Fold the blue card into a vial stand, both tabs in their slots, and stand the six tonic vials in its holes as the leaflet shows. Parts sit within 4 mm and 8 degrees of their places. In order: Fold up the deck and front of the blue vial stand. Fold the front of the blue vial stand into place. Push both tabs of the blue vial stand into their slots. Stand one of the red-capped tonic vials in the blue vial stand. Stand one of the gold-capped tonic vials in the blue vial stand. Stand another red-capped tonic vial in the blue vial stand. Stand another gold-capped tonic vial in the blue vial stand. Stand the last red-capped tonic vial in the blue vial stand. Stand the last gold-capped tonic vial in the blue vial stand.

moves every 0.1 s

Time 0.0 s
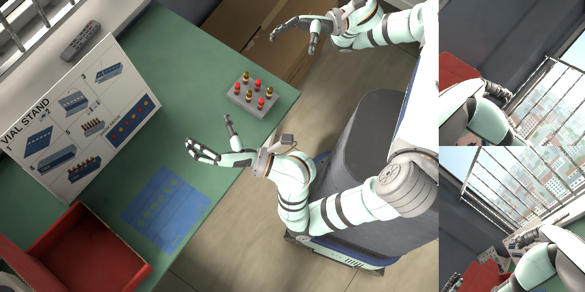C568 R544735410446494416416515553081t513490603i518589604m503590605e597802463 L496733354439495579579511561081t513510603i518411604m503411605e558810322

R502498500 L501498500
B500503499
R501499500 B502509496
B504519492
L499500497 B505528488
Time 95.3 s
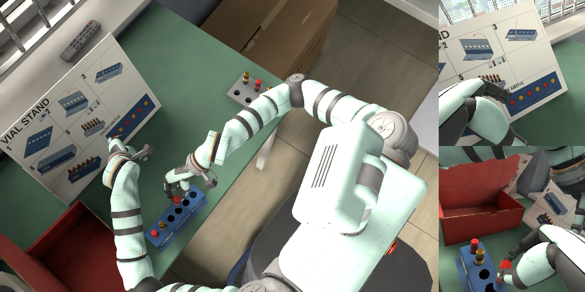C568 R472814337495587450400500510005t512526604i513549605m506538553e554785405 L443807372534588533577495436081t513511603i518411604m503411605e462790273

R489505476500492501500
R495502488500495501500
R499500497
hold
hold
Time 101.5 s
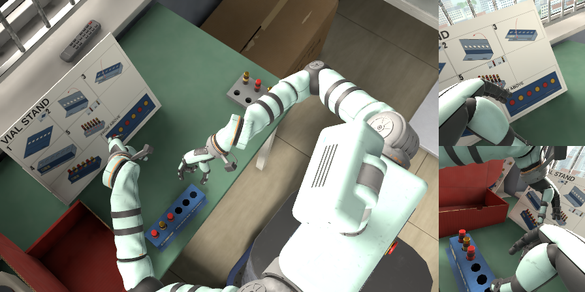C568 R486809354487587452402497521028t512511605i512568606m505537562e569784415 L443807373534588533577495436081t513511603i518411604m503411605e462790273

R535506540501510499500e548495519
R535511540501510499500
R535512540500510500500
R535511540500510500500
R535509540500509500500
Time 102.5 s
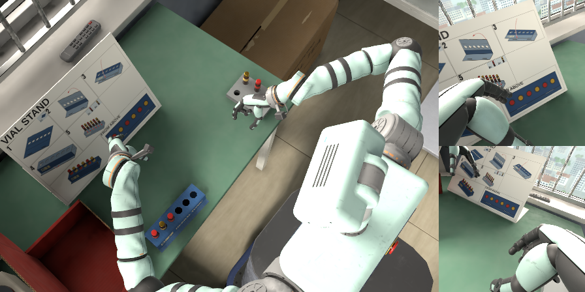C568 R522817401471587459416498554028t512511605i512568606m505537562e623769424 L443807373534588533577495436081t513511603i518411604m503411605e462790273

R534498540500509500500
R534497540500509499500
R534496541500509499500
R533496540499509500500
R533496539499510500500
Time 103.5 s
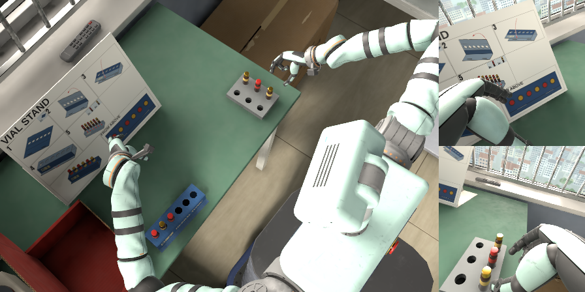C568 R547815435462586467433500575028t512511605i512568606m505537562e640738418 L443807373533588533577495436081t513511603i518411604m503411605e462790273

hold
hold
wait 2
R500499496
hold
hold
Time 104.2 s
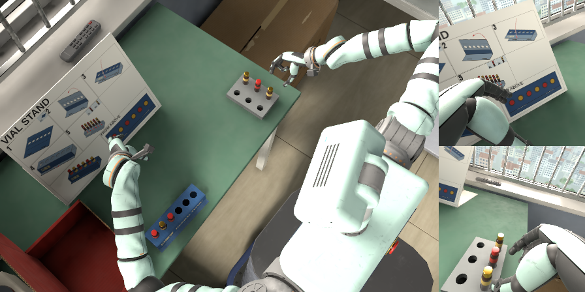C568 R547816435462586467433500575028t512511605i512568606m505537562e640739418 L443807373533588533577495436081t513511603i518411604m503411605e462790273

hold
R496506495501501499500t500505500i500494500
R492514492e499526504
R492516491t500505500i500494500e499526503
R493513492500501500500t500505500i500493500
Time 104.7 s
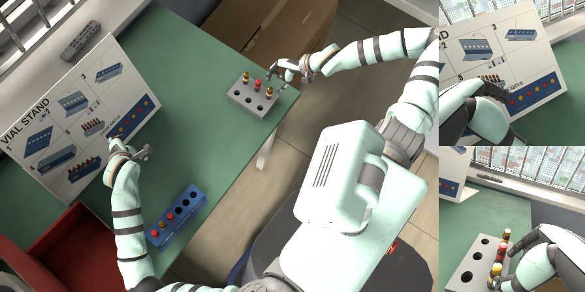C568 R544822432463587468434500575021t512516605i513562606m505537562e640747419 L443807373533588533577495436081t513511603i518411604m503411605e462790273

R495512493i500493500
R496510494t500504500i500493500
R497504496t500505500i500492500
R499500498i500492500
Rt500505500i501492500
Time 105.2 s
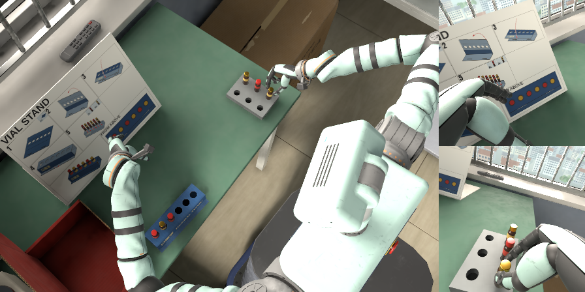C568 R542826431463587468435500576009t513522605i513550606m505537562e639754420 L443807373533588533577495436081t513511603i518411604m503411605e462790273

Rt500505500i501492499
Rt500505500i501492499
Rt500504499i501493498
Rt501509497i502490496m500500498
Rt501514495i502486494m500500497
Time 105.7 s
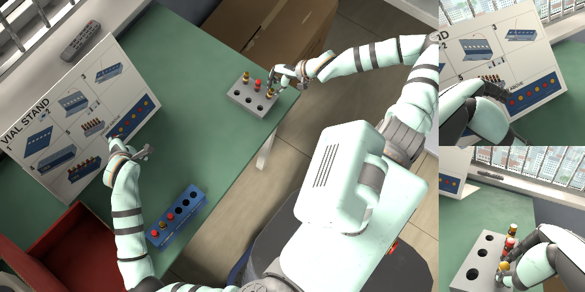C568 R542826431463587468435500576006t512523605i514546606m505537561e639754420 L443807373533588533577495436081t513511603i518411604m503411605e462790273

Ri502488495
Rm500500497
Rt502512497
Ri502487495m500500497
hold
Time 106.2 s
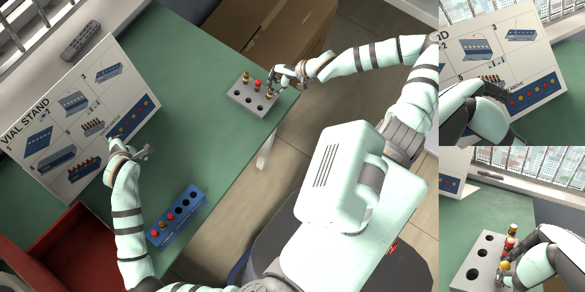C568 R542826431463587468435500576005t512524604i513546606m505537557e640754420 L443807373533588533577495436081t513511603i518411604m503411605e462790273

R501498500
Rt502513496m500500498
hold
R500498498
Rt502512497m500500498
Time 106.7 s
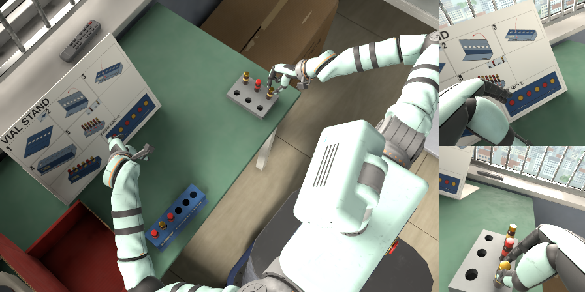C568 R542826431463587468435500576005t512524604i513546606m505537555e639754420 L443807373533588533577495436081t513511603i518411604m503411605e462790273

R500492498
R501482499
R498474495501498500500
R491471487501494500500
R482478477502491501500
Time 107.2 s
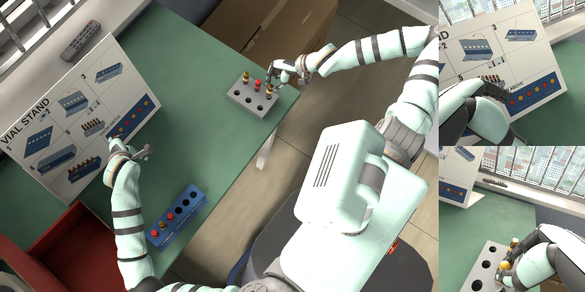C568 R540815427464587467430499572005t513524604i513546606m505537553e639746420 L443807373533588533577495436081t513511603i518411604m503411605e462790273

R472490467502489501500
R467498461501488501500
R466500459501489501500
R467500458501491500500
R467500457501491500500
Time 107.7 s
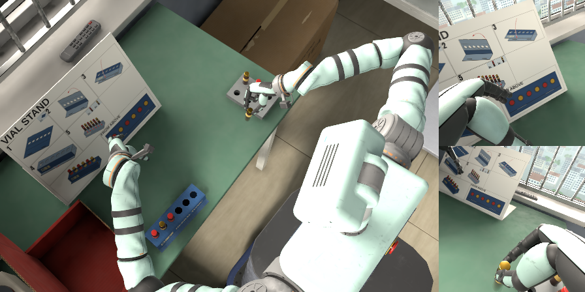C568 R522815405471588463418497557005t513524604i513546606m505537553e628762424 L443807373533588533577495436081t513511603i518411604m503411605e462790273

R467499458501491500500
R468499458500491500500
R468499457500491500500
R468498457500491500500e453522500
R468497458499490500500
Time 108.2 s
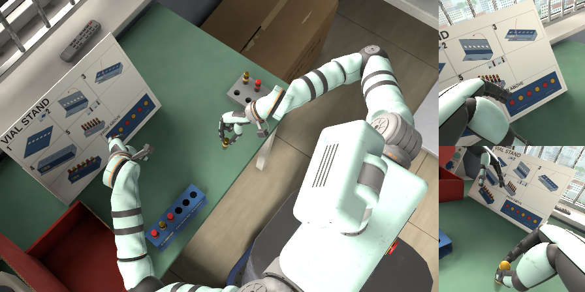C568 R505815382478588458409497541005t513524604i513546606m505537553e605779425 L443807373533588533577495436081t513511603i518411604m503411605e462790273

R468497458499490500500
R469497457500490500500
R469497457499490500500
R469497458499489499500
R468497458499489499500
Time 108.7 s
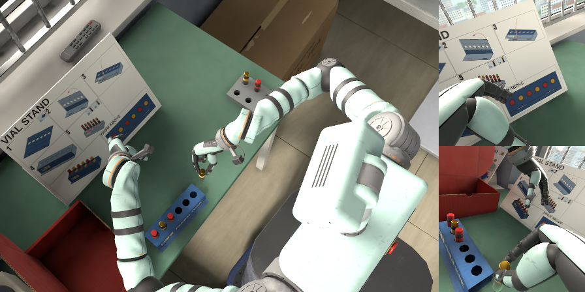C568 R488815358488588454402499522005t513524604i513546606m505537553e578785418 L443807373533588533577495436081t513511603i518411604m503411605e462790273

R469498458499489500500
R469498458498489500500
R473499464498490500500
R479501472499491500500
R488501482499494501500
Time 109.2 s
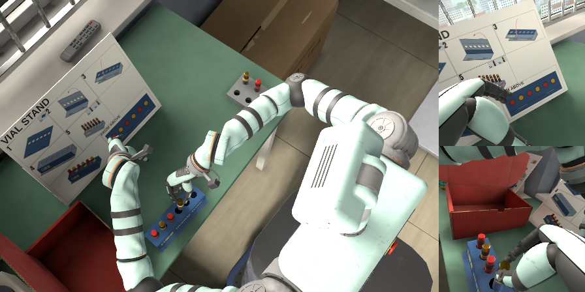C568 R475815338499587451400500503005t513524604i513546606m505537553e557785407 L443807372534588533577495436081t513511603i518411604m503411605e462790273

R496499493499497501500
hold
hold
R501499501
R501500500500501501500
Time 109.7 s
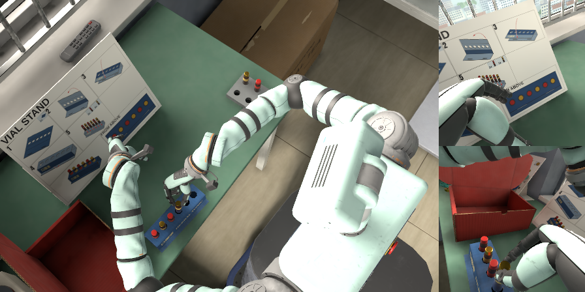C568 R474816337499587450400499502005t513524604i513546606m505537553e555785405 L443807372534588533577495436081t513511603i518411604m503411605e462790273

R502502500501501503500
R503504500501500504500
R502504500
R501504500
R501504500
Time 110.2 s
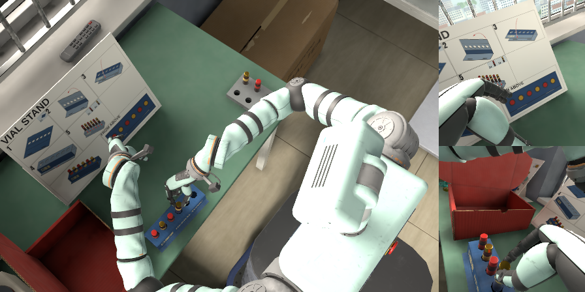C568 R474818337495587451400496502005t513524604i513546606m505537553e557788405 L443807372534588533577495436081t513511603i518411604m503411605e462790273

R501504499
R501504499
R501504500
R502504500
R502504500
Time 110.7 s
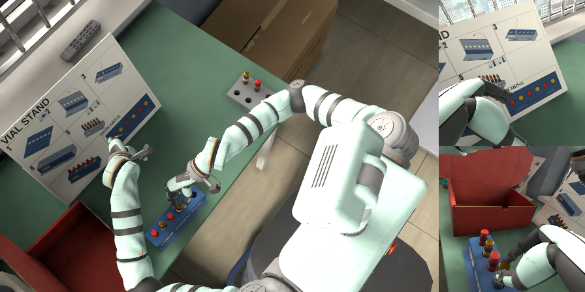C568 R474822337495587451400496502005t513524604i513546606m505537553e558790404 L443807372534588533577495436081t513511603i518411604m503411605e462790273

R501504500
R501504499
R501504499
R501504500
R501504500
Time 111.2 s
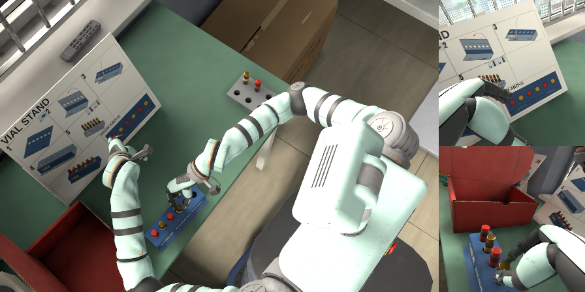C568 R474825337495587451400496502005t513524604i513546606m505537553e559791403 L443807372534588533577495436081t513511603i518411604m503411605e462790273

R501504500
R501504500
R501502499
R501500499
hold
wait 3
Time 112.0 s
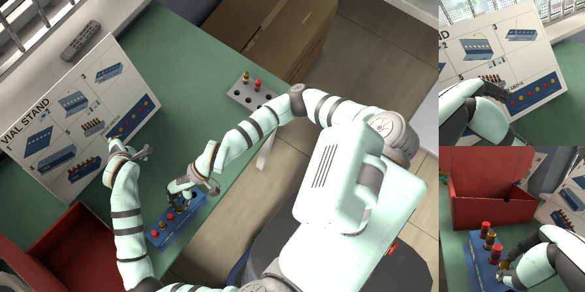C568 R474827337495587451400496502005t513524604i513546606m505537553e559792403 L443807372534588533577495436081t513511603i518411604m503411605e462790273

R502499501
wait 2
Ri502489496m500501499
Rt501506498i501495498
Rt500499500i500501500m500499500
Rm500499501
Rt500498500i500501500
Rt500498500i500502500
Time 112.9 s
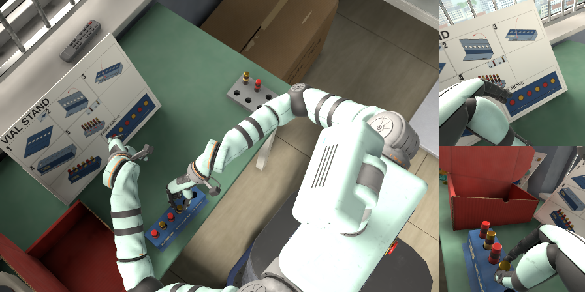C568 R474827337495587451400496502008t513522604i513548606m505537554e559792403 L443807372534588533577495436081t513511603i518411604m503411605e462790273

Rt500497500i499503500
Rt500492500i499513499m500500502
Rt500487500i499517499m500498504
Ri500515499m500500506
Rt500495500m500500505
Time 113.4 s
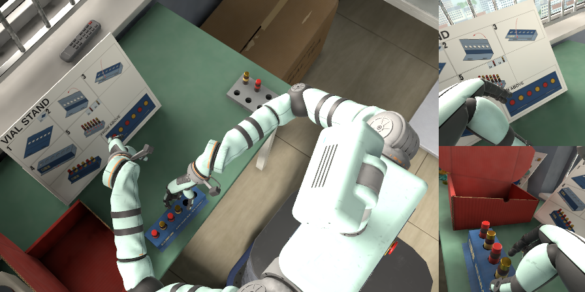C568 R474827337495587451400496502028t513510604i513565605m505536558e559792403 L443807372534588533577495436081t513511603i518411604m503411605e462790273

Rt500501500i500503500m500501504
Rm500500503
hold
Rm500500501
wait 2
R501492500
R501482500
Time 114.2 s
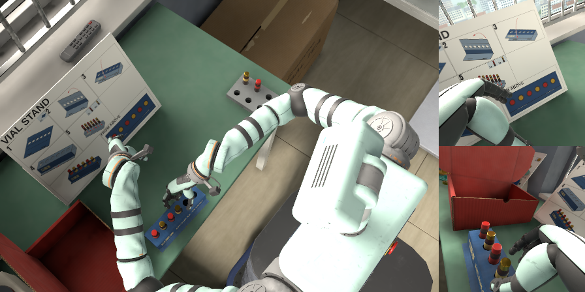C568 R474827337495587451400496502028t513511604i513567605m505536562e559792403 L443807372534588533577495436081t513511603i518411604m503411605e462790273

R505476506500502500500
R512475515500506500500
R519478526499508499500
R525483535499509499500
R529488540499510499500
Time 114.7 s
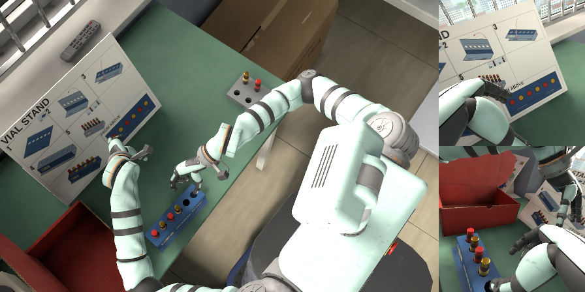C568 R481814348490587451401496513028t513511604i513567605m505536562e567787412 L443807372534588533577495436081t513511603i518411604m503411605e462790273

R529492541499510499500
R529495541499510499500
R529496542499509499500
R528498542500509499500
R528500542500510499500
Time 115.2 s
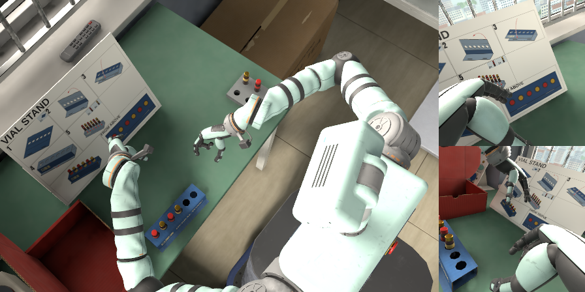C568 R496812372483586452405498531028t513511604i513567605m505536562e590782423 L443807373534588533577495436081t513511603i518411604m503411605e462790273

R528502542500510499500
R527504542500511499500e538483506
R526505541500511499500
R527505541500511499500
R527503542500510499500
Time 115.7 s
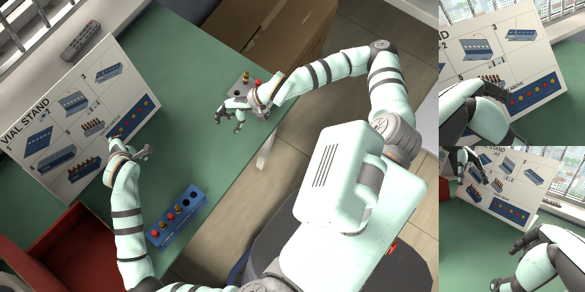C568 R509815396474586456414500550028t513511604i513567605m505536562e612773426 L443807373534588533577495436081t513511603i518411604m503411605e462790273

R528501541500509499500
R529500540500509499500
R529499540501509500500
R529498541501508500500
R529497540500508500500
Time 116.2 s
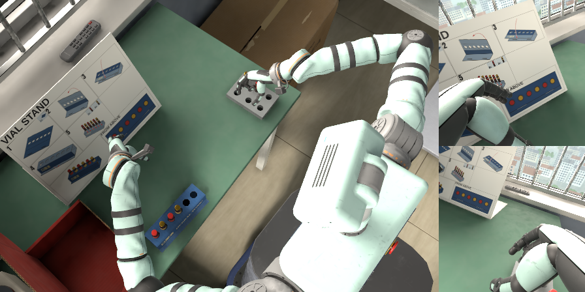C568 R524815420468586461423500564028t513511604i513567605m505536562e628759425 L443807373534588533577495436081t513511603i518411604m503411605e462790273

R528497539500508500500
R528498538501507500500
R524499533501507500500
R518501526501506500500
R511501515500504500500
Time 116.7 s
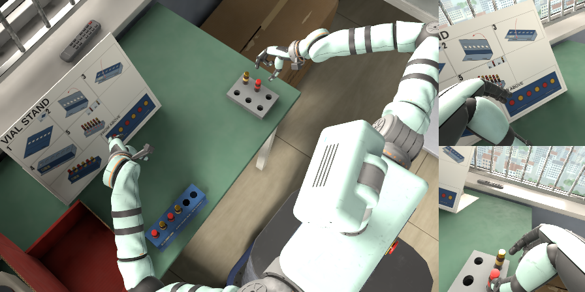C568 R537815440463586466432500573028t513511604i513567605m505536562e635748422 L443807373533588533577495436081t513511603i518411604m503411605e462790273

R505500505
hold
hold
hold
hold
R500498498
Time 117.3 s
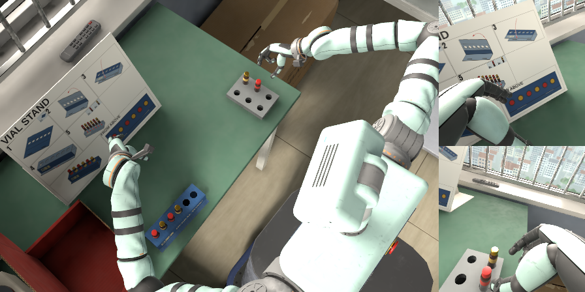C568 R538816442462586466433500575028t513511604i513567605m505536562e635747422 L443807373533588533577495436081t513511603i518411604m503411605e462790273

R499498497
hold
hold
R499500497
R496507494501500500500t500505500i500495500
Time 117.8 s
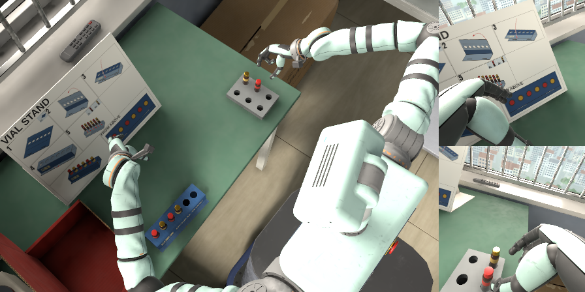C568 R537816441462586466433500574027t513512604i513567605m505536562e635748422 L443807373533588533577495436081t513511603i518411604m503411605e462790273

R493513492
R493515492501501499500t500505500i500495500
R494514493t500504500i500495500
R494511493t500504500
R495509494t499504500i500496500
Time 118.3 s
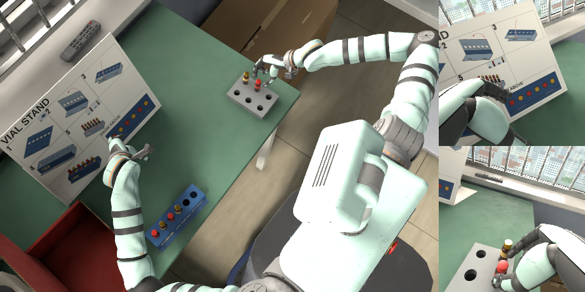C568 R534825438463587468434500575017t513518605i513560605m505536562e633758422 L443807373533588533577495436081t513511603i518411604m503411605e462790273

R497505496t499504500i500496500
Rt500504500i500496500
Rt500505500i500496500
R501498499t500505500i500496500
Rt500505500i500495500
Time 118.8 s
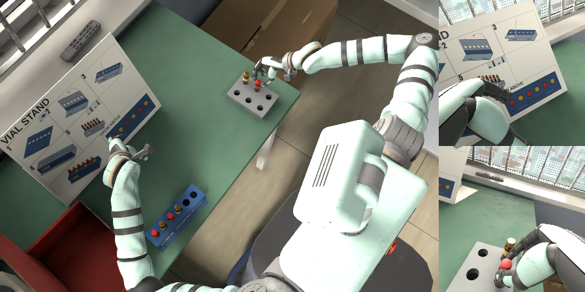C568 R533826437463587468434500575008t513525605i513554605m505536562e633761422 L443807373533588533577495436081t513511603i518411604m503411605e462790273

Rt500505500i500495500
Rt500505500i500495500
Rt500502499i500498499
Rt500506498i501494498m500500499
Rt501511496i502489496m500500497
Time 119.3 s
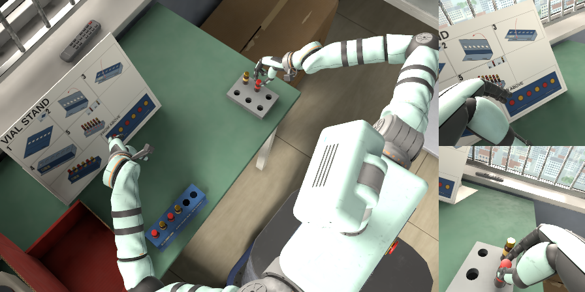C568 R533826437463587468434500575004t513527604i513551605m505537562e633761422 L443807373533588533577495436081t513511603i518411604m503411605e462790273

Rt501512496i502488496
Rt501512496m500500497
Ri502488496m500500497
hold
Rm500500497
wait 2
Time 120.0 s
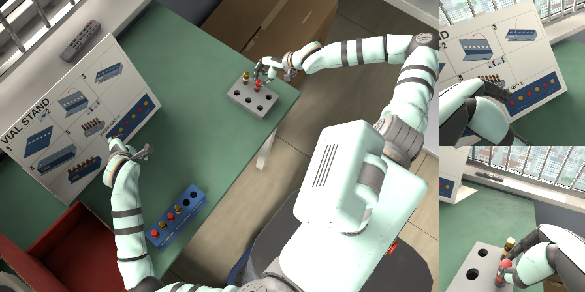C568 R533826437463587468434500575003t513528604i513551605m505537556e633761422 L443807373533588533577495436081t513511603i518411604m503411605e462790273

R500488499m500500498
R500477497500499500500
R496473491500496500500
R490474484500493499500m500501498
R483480473499490499500
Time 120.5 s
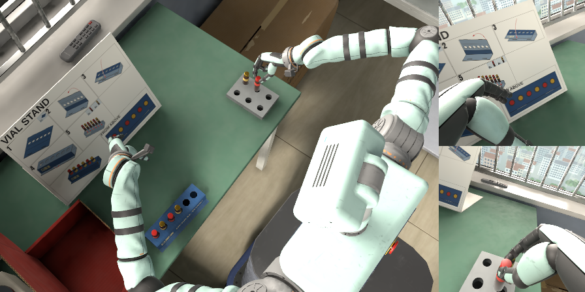C568 R531816434465587466430500571003t513528604i513551605m505537554e632753423 L443807373533588533577495436081t513511603i518411604m503411605e462790273

R477488462499488499500
R474495457499488499500
R474499456500489500500
R474501456500490500500
R474500456499490500500
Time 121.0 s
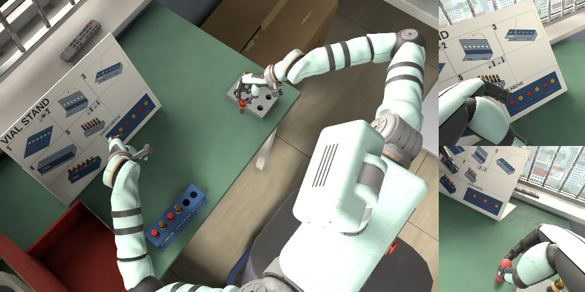C568 R518814411475587459416502555003t513528604i513551605m505538553e622763426 L443807373533588533577495436081t513511603i518411604m503411605e462790273

R474499456499490500500
R474499457500491500500
R473499457500491500500
R473499457500491500500
R474498457500490501500
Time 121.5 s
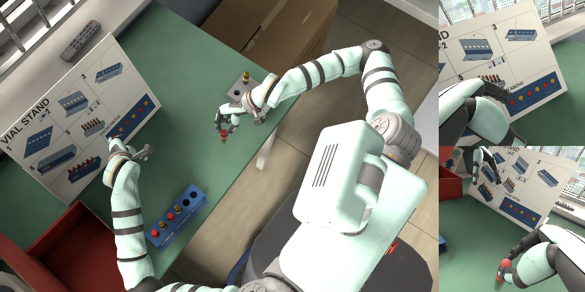C568 R504815387483587454408503539003t513528604i513551605m505538553e602776426 L443807373533588533577495436081t513511603i518411604m503411605e462790273

R474498457500490501500
R474498457499490501500
R474498456499490501500
R474498457500490501500
R474498457500490501500
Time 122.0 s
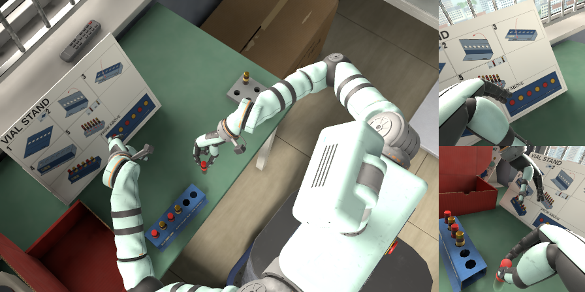C568 R492814365490587451403502522003t513528604i513551605m505538553e579783420 L443807373533588533577495436081t513511603i518411604m503411605e462790273

R475499458500490501500t502511497
R476499460500490501500
R481500467500491501500
R487502477500493501500
R493501488500496501500
